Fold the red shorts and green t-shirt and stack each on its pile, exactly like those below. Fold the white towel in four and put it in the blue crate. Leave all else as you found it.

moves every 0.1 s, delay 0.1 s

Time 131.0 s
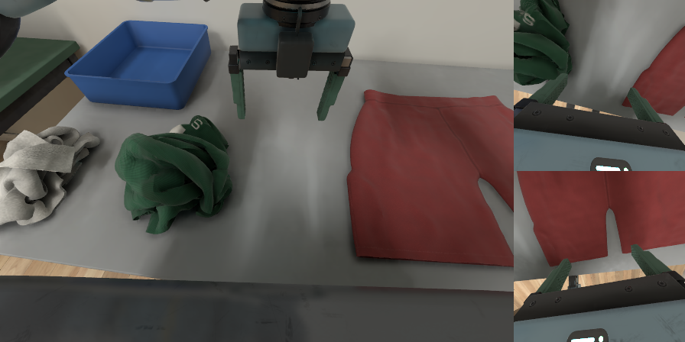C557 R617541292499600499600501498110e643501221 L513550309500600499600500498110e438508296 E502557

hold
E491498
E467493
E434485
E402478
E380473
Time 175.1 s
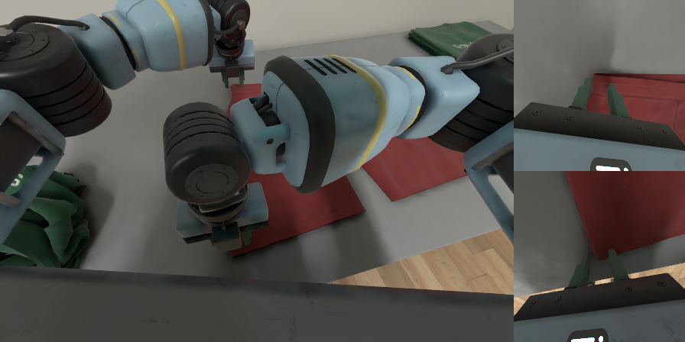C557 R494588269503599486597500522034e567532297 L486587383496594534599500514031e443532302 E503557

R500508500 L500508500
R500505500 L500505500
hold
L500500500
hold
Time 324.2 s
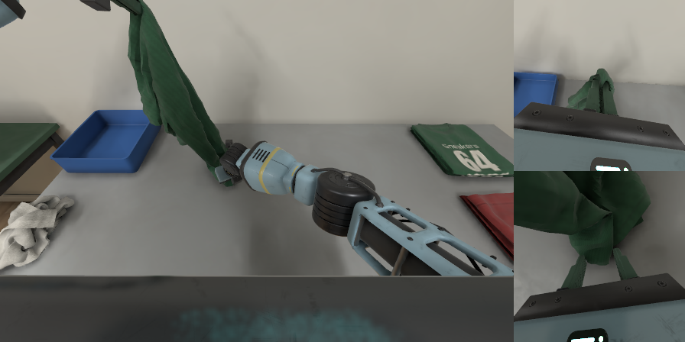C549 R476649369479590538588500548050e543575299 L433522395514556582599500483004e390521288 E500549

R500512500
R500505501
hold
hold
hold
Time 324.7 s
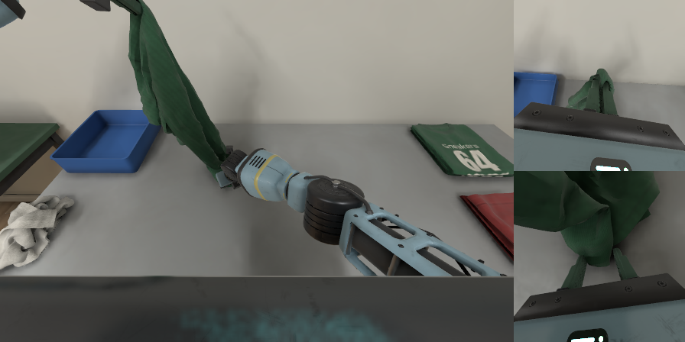C549 R476654369479590538588500548050e538577297 L433522394514556582599500483004e390521288 E500549

hold
hold
R500501500500500500490
R500501500500500500490
R500501500500500500490
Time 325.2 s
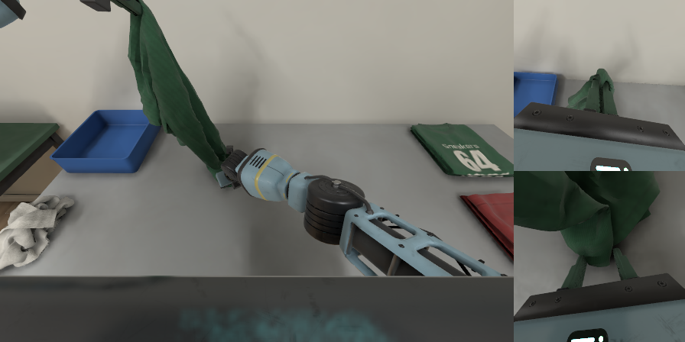C549 R475654369478590538588501548040e539578297 L433522394514556582599500483004e390521288 E500549

hold
R502500501500500499493
hold
hold
hold
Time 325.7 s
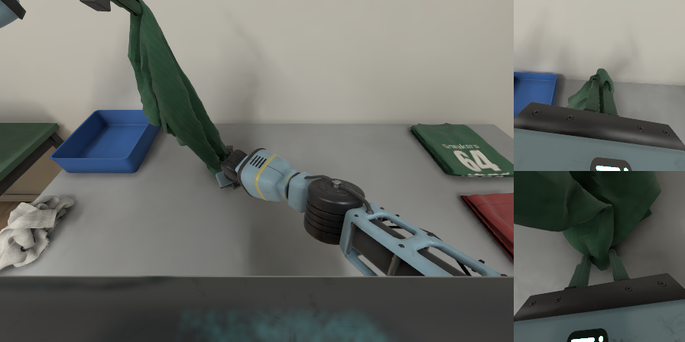C549 R476654369479590538588500548034e539577297 L433522394514556582599500483004e390521288 E500549

R500500500501501500491
hold
R500501500500500500500
hold
hold
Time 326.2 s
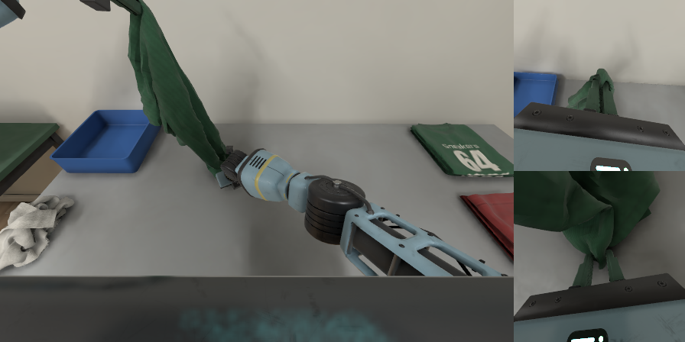C549 R476654369479590539588500548025e539578297 L433522394514556582599500483004e390521288 E500549

hold
R500500500500500500493
hold
hold
hold
R500500500500500500491
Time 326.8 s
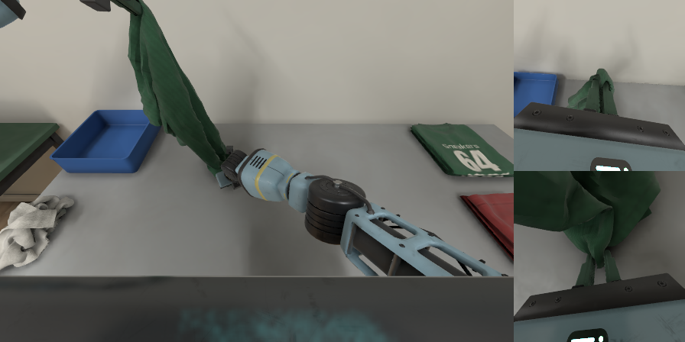C549 R476654369479590539588500548018e539578297 L433522394514556582599500483004e390521288 E500549

R500500500500500500491
R500500500500500500495
hold
hold
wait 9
R503490500 L500498499
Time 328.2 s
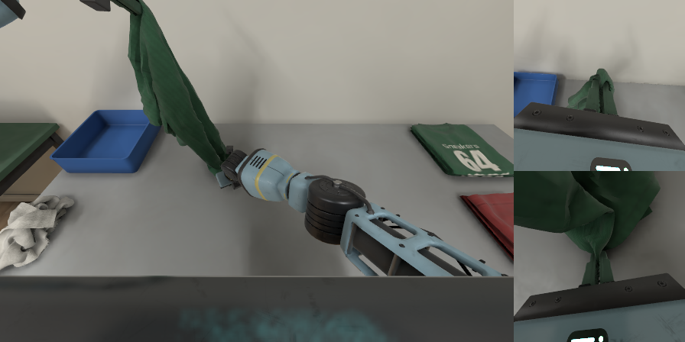C549 R476654369479590539588500548004e539578297 L433522394514556582599500483004e390521288 E500549

R507479499501501500500 L500497499
R510472498 L500496499
R510471497500501500500 L500497499
R511469498500502501500 L499496498501500500500
R512467498501502501500 L498495498
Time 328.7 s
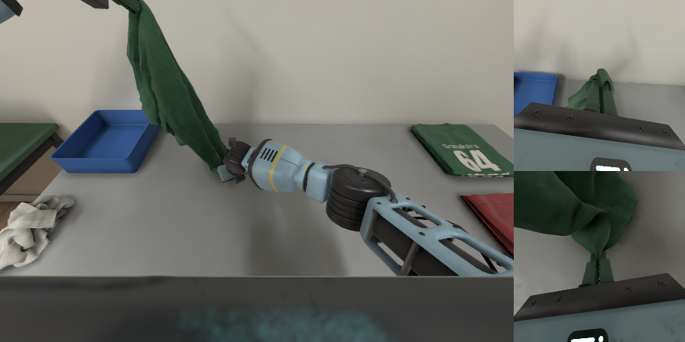C549 R480642368479589540588500547004e551574302 L433521394514556582599500483004e390520288 E500549

R515465498e527483509 L499495498501501500500
R516464499501502500500e526480509 L500495498
R518464500501502501500e526482507 L499495497
R519465500502502501500 L499496497
R522462502503502501500 L499493497501501500500
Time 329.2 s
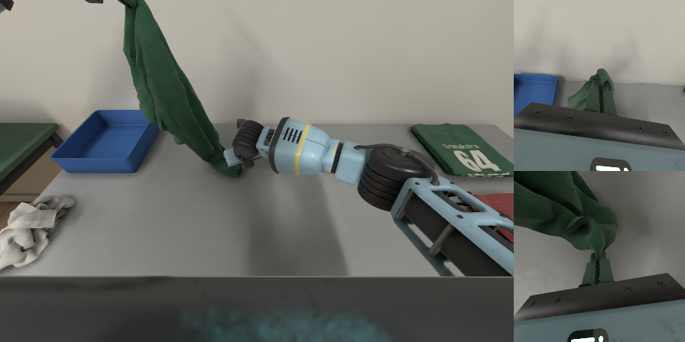C549 R488623368479588543590500543004e567566307 L432519393514555582598500483004e389520287 E500549

R525463502504502502500 L499495498
R527463503504502502500 L498495498
R529462504504502501500 L499493497501501499500
R532463505504502501500e531481497 L498493497
R534463506504502502500e533481495 L498494497
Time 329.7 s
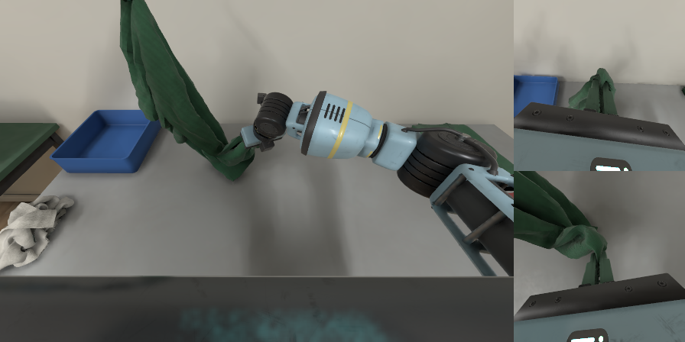C549 R502602369479584550592500540004e583557307 L432515391516554583598500481004e388519286 E500549

R535463506505502502500e532484492 L499493497
R536463506505502502500e530485491 L499493497501501500500
R537462507504502502500 L499493497
R537463508504502502500 L498495497
R536462508505502502500 L499493497501501500500
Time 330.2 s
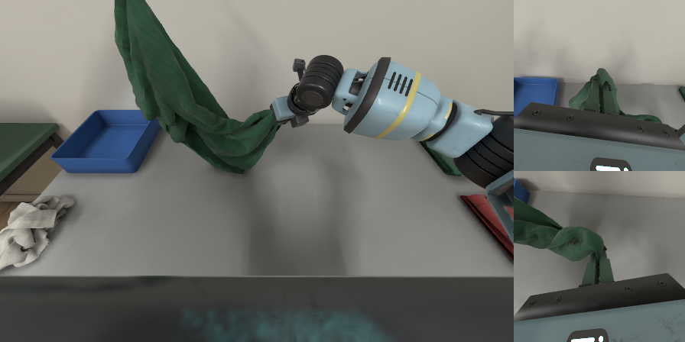C549 R522582373477579558593500537004e601548303 L431512390517553583598500480004e388518285 E500549

R536462507505502501500 L499493497
R535462506504502501500 L499494497
R533460507504502502500e519484488 L499493497
R532460507505502502500e517484488 L498493497501501500500
R530460506506502502500e515486489 L498493497
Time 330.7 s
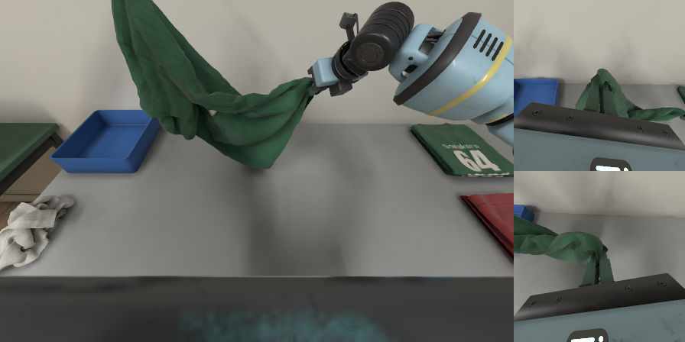C549 R541560377477573565594500533004e614541296 L430508388518553583598500479004e387517284 E500549

R527460505506502502500 L498494497
R526461505505502501500 L499495497
R525460505505501501500 L499493497501501500500
R524461505505501502500 L498494498
R524463505505502502500 L498495498
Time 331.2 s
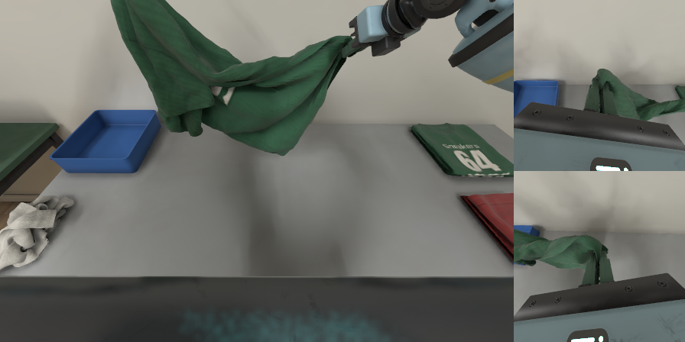C549 R557538381477565573595500531004e620534291 L430505386519552583597500477004e387516283 E500549

R522463505505502501500 L499494498501501499500
R520465505505501501500e503487494 L499494498
R519466504505501501500 L498495498
R518467504505501501500 L499496497
R517470504504501501500 L499497498
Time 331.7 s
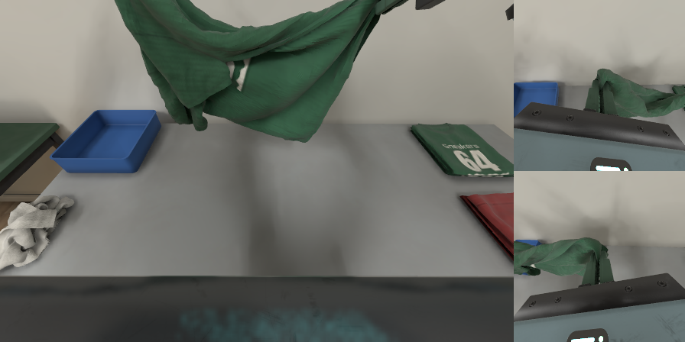C549 R570516384477556579596500528004e622526288 L429502386521551584597500476004e386515283 E500549

R516472504504501501500 L499496499
R514474503504501501500 L499495498501501500500
R512476502503501501500 L499496498
R510479502503501501500
R506487502 L500499499
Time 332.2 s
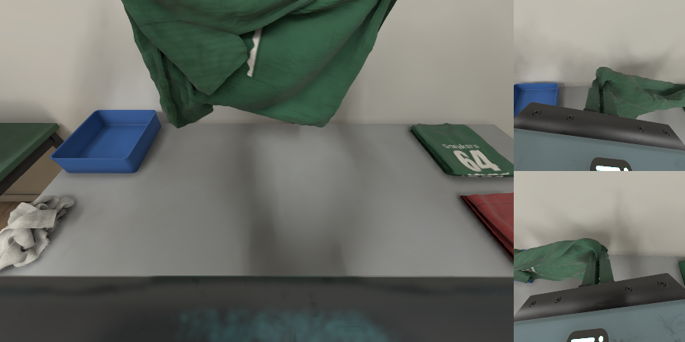C549 R577503386477551583596500527004e621523288 L428500385521550584597500475004e386515282 E500549

L500499500
hold
hold
hold
E500496
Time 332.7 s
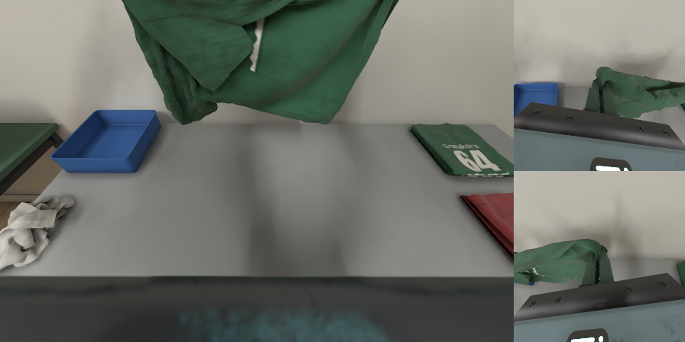C549 R578500386477550584596500527004e620521288 L428499385522550584597500475004e386515282 E500549

E500477
E500449
E500425
E500419
E500435
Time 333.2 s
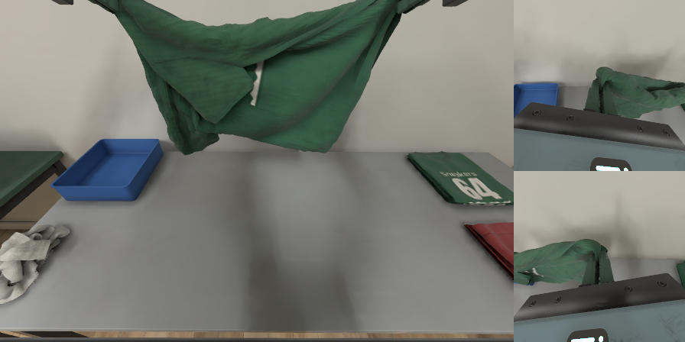C539 R578503384477550584596500527004e620525286 L428503382522550584597500475004e386518280 E500539

hold
hold
hold
hold
hold
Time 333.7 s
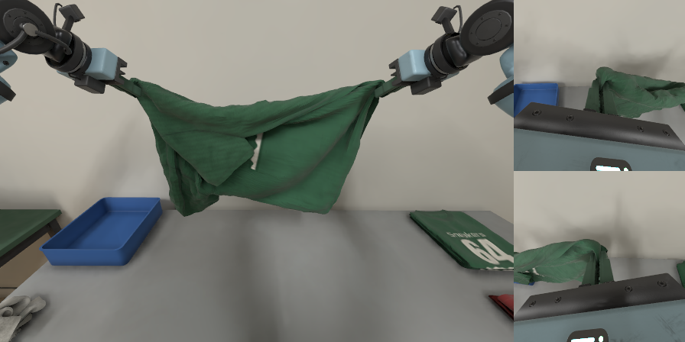C526 R579509382477550584596500527004e620531283 L428509380522550584597500475004e386524278 E500526

hold
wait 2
R500504501499500500500 L500504501
R500512503e500513508 L500512503499500500500e498510505
R500520505499500500500e501525514 L500520505498500500500e497520510
R500525505498500500500e501533517 L500525505e495529514
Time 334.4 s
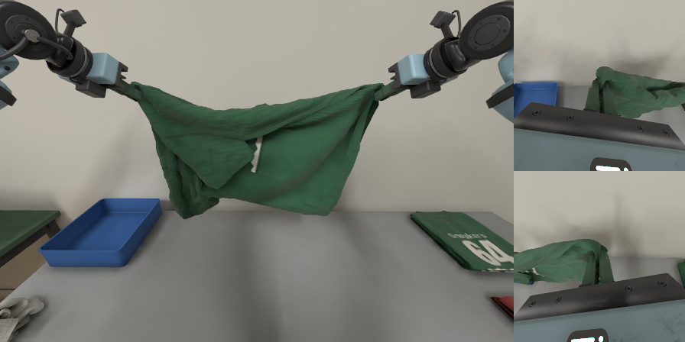C525 R578512381477551583596500527004e620531283 L428511379522551583597500475004e386524277 E500526

R500519501e502533515 L500520501e494530512
R500522498e502536514 L499522498e494532510
R500524498e502536512 L499523497e494532509
R500521499e501531511 L500520498e497529508
R500520499e500529510 L500520499e498528508
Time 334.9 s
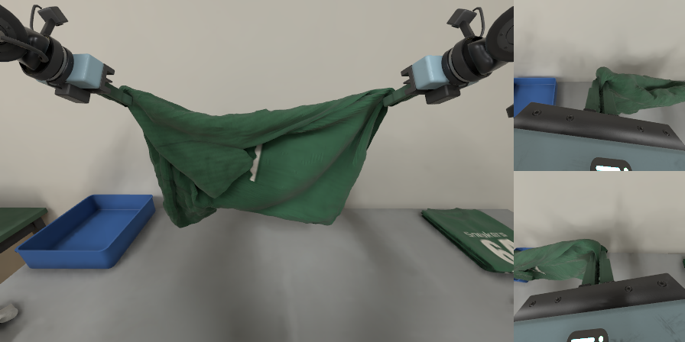C526 R579512369477552582596500527004e621537279 L428512367522552583597500475004e383528270 E500526

R500518498e499528510 L500519499e499527507
R500518498e498527509 L499518499e499526507
R500515499e499523507 L500516498e499523506
R500515499e499522506 L500515499e500521505
R500519499501500500500e499526507 L500519499e499524505
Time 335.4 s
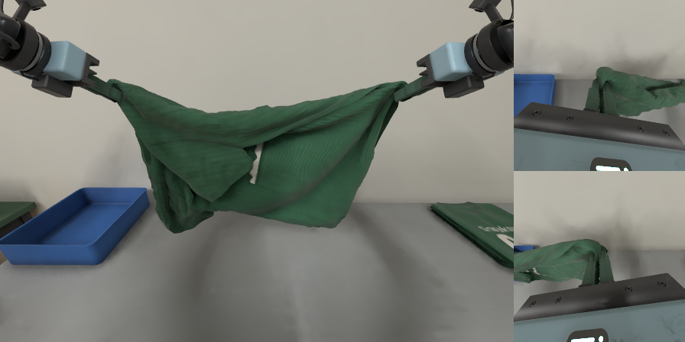C526 R579508362477552582596500527004e621538276 L429508360522552583597500475004e382529267 E500526

R499517499e499524506 L500518499e499523504
R499518499e498522506 L500517499501500500500e499522504
R500515499e498519505 L500514499e500519503
R500516499e498521505 L500516499e500520503
R501520499e498525506 L500520499e500524504
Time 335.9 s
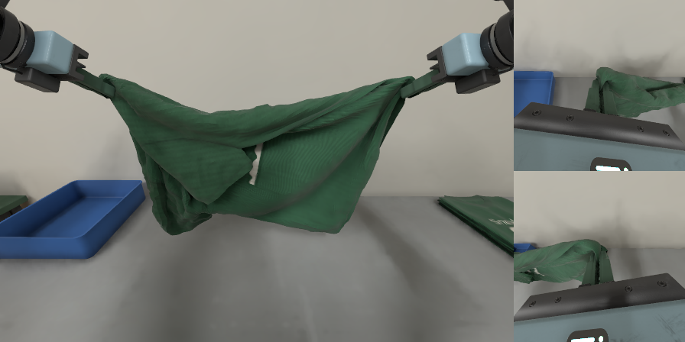C526 R579506357476551583596500527004e620539275 L429506355522551583597500475004e381529265 E500526

R500520499e498525506 L500520499e499525504
R500517500e498522505 L500518500e500522503
R500517500501501500500e497522505 L500517499501499500500e500521503
R500516499e496522506 L500515499e501521504
R500512499e495518506 L499511499e502518505
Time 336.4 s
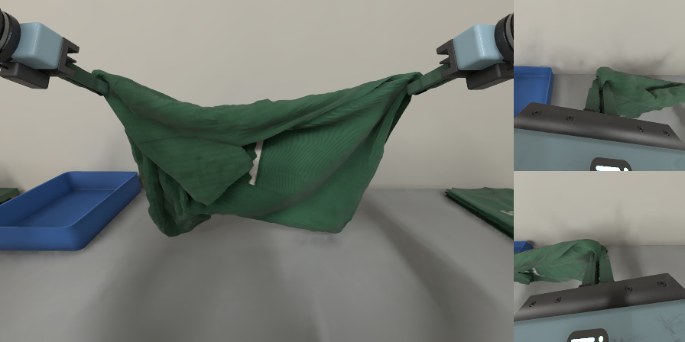C526 R579504353477550583596500527004e619540275 L429504352521551584597500475004e381529264 E500526

R500506499e496511505 L500506499e501511503
R500502499e497505503 L500502499e501505502
Le500501500
hold
L500502500500500500500
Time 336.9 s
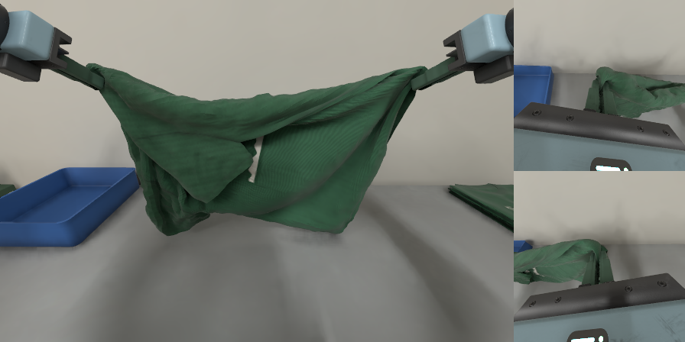C526 R579502352477550583596500527004e617541276 L429502350521550584597500475004e382530264 E500526

R500500500 L500500500
hold
hold
hold
R500497495499500500500 L500500494499500500500
